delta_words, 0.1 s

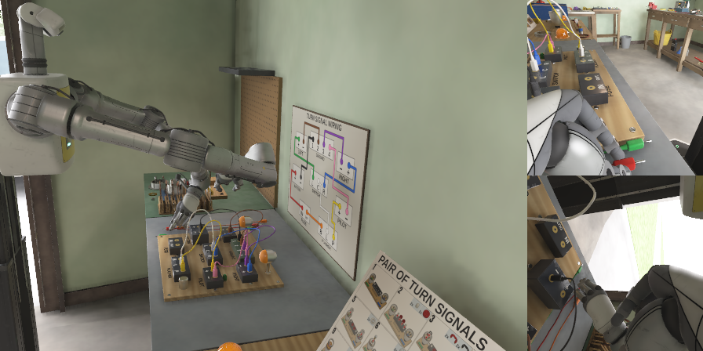R -118 465 1466, -8 71 70, -99 0 -11, 21, tips 14 25 134, 16 77 135, 7 47 80, -11 44 72. L -342 651 1543, -55 82 -16, -28 0 96, 0, tips 17 -38 134, 18 -61 136, 7 -47 75, -11 -43 68. Base. Camera 680, 1 27 96, 100 -3 0

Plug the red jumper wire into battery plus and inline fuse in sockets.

R right 0t500500500i500500500m500500500r500500500 L right 10 up 29 away 3 tipright 1t500492498i500508497m500500497r500500497 B500500500
